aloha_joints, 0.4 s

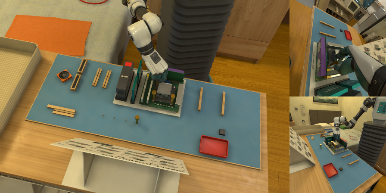R joints 8 28 108 48 -82 -28, 455 -290 99, 0 0 -100, 77 64 -1, 9, tips 14 34 124, 24 59 125, 6 57 125, -10 40 62, -21 39 56. Torso joints 454. Base. Camera 1210 -506 1113, -54 12 -83, 15 99 5
[0.146, 0.493, 1.890, 0.846, -1.429, -0.482, 0.09, 0.014, 0.034, 0.124, 0.024, 0.059, 0.125, 0.006, 0.057, 0.125, -0.010, 0.040, 0.062, -0.021, 0.039, 0.056, 0.454, 0.000, 0.000, 0.000]

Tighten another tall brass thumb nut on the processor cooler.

[0.078, 0.188, 1.982, 0.088, -1.415, 0.171, 0.00, 0.018, 0.046, 0.120, 0.022, 0.051, 0.123, 0.006, 0.052, 0.122, -0.010, 0.041, 0.058, -0.021, 0.040, 0.053, 0.454, 0.000, 0.000, 0.000]
